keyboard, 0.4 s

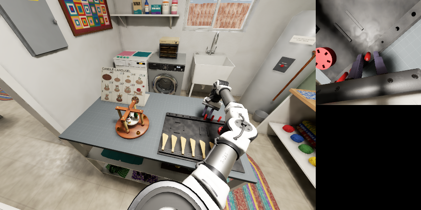R 347 555 520, -20 96 -21, -74 0 67, 27. Base. Camera 1441, 0 66 75, 100 0 0

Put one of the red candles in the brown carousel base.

> d1 f4 x27
